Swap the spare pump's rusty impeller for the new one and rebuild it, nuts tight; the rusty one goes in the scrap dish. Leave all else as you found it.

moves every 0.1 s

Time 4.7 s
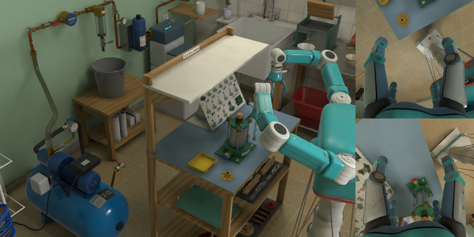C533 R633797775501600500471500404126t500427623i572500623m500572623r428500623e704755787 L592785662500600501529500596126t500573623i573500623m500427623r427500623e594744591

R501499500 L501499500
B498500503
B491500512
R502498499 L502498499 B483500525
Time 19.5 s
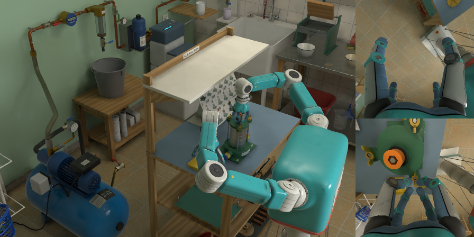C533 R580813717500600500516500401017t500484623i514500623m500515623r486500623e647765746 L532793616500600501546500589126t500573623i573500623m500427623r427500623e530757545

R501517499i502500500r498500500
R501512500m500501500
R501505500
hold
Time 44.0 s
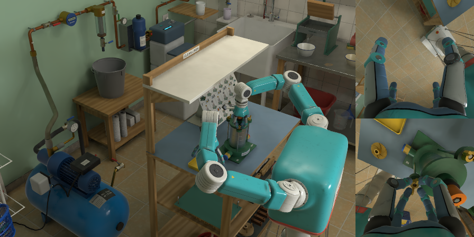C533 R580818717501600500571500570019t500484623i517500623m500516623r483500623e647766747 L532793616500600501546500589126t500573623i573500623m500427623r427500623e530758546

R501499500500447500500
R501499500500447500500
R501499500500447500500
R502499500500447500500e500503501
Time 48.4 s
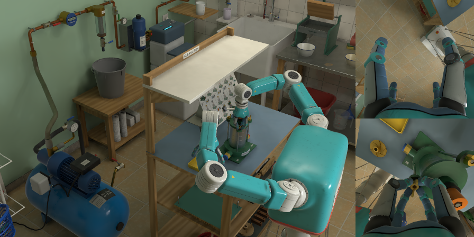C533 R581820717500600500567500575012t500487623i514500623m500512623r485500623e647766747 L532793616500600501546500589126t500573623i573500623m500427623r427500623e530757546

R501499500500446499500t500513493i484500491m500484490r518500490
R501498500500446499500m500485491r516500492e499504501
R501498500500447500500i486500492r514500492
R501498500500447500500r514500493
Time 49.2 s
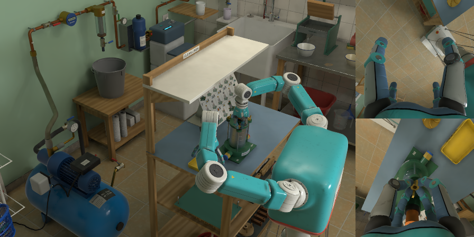C533 R581820717500600501430500571011t500488623i513500622m500512623r488500622e647769747 L532793616500600501546500589126t500573623i573500623m500427623r427500623e530757546

R501499500500446500500
R501498500500450500500e501502501
R502497500500469500500
R502495500
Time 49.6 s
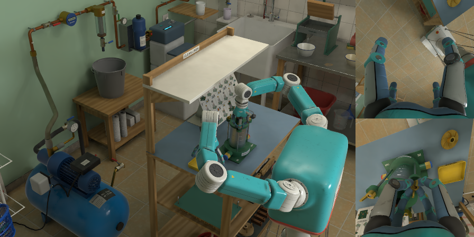C533 R581819717500600500401500511011t500488623i513500622m500512622r488500622e647771748 L532793616500600501546500589126t500573623i573500623m500427623r427500623e530757545

hold
R501497500500500500500
hold
hold
R500489499
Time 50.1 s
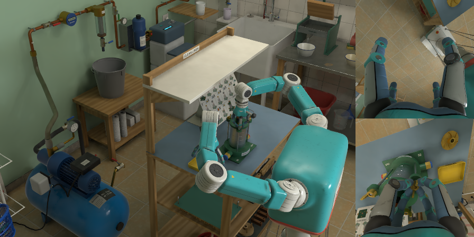C533 R581818717500600500401500511011t500488623i513500622m500512622r488500622e647770748 L532793616500600501546500589126t500573623i573500623m500427623r427500623e530757545

R501479500
R505470502500503500500
R511467507500507500500
R522477519500516500500
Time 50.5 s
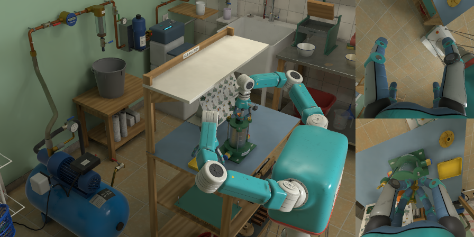C533 R583806720500600500402500519011t500488623i513500622m500512622r488500622e649766747 L532793616500600501546500589126t500573623i573500623m500427623r427500623e530757545

R533490530500525500500
R539497536500529500500
R541498536500530500500
R541499537500532499500
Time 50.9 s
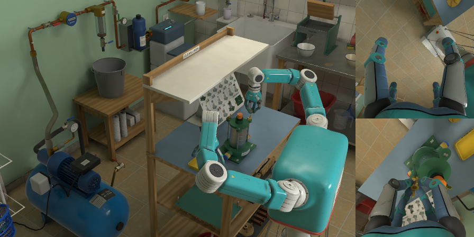C533 R599805736500600500419500559011t500488623i513500622m500512622r488500622e668765749 L532793616500600501546500589126t500573623i573500623m500427623r427500623e530757545

R541501537500532500500
R541507535500533500500
R540515533500534500500
R537524529500535500500
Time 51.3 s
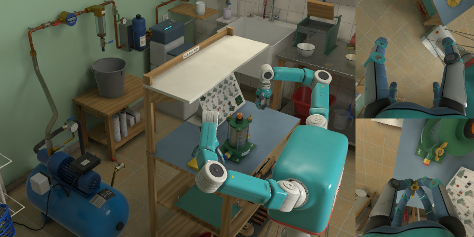C533 R614809750500600500452500588011t500488623i513500622m500512622r488500622e686765746 L532793616500600501546500589126t500573623i573500623m500427623r427500623e530757545

R534533524500534499500
R531539519500533499500
R528543515500532500500
R526545514500531500500
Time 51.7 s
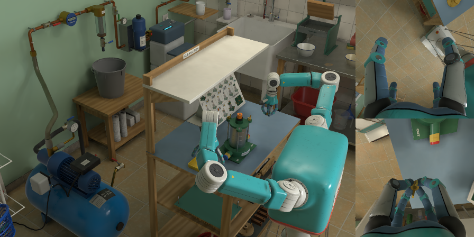C533 R629829760501600499507501600011t500488623i513500622m500512622r488500622e698765742 L532793616500600501546500589126t500573623i573500623m500427623r427500623e530757545

R526546514501531500500
R525545514501531500500i487499493m501484492r513499493
R525546513500530500500i487499493m501484491r513499493
R522547512500527501500i487499493m501484491r513499493
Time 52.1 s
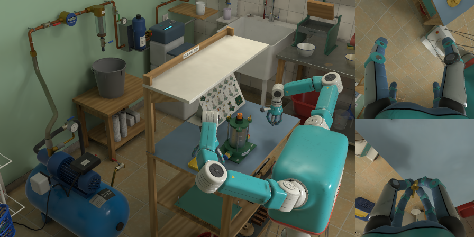C533 R640849767501600499550500586011t500488623i513500622m500512623r488500622e701766741 L532793616500600501546500589126t500573623i573500623m500427623r427500623e530757545

R518547510501522500500
R511540506501513500500i487499493m501484491r513499493
R505532502500505500500i487499493m501484491r513499493
R502521500i487499493m501484491r513499493
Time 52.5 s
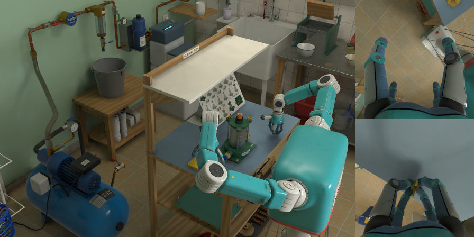C533 R643866769501600499564500577011t500488623i513500622m500512623r488500622e698770744 L532793616500600501546500589126t500573623i573500623m500427623r427500623e530757545

R501512500i487499493m501484491r513499493
R500504500i487499493m501484491r513499493
R500500499i487499493m501484491r513499493
Ri487499493m501484491r513499493
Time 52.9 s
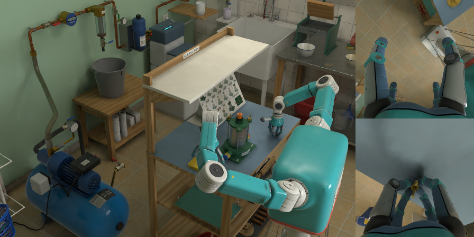C533 R643868769501600499564500577011t500488623i513500622m500512623r488500622e697772744 L532793616500600501546500589126t500573623i573500623m500427623r427500623e530757545

Ri487499493m501484491r513499493
Ri487499493m501484491r513499493
R501500500501501501500i487499493m502484491r513499493
R501501501i487499493m502484491r513499493
R501502500i487499493m502484491r513499493
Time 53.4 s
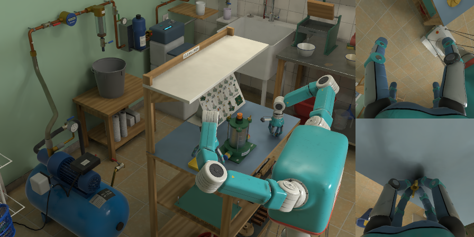C533 R644869769500600500565500576011t500488623i513500622m500512623r488500622e697772744 L532793616500600501546500589126t500573623i573500623m500427623r427500623e530757545

R500503500i487499493m502484491r513499493
R500503500i487499493m502484491r513499493
R500499500i487499493m502484491r513499493
R501499500i487499493m502484491r513499493
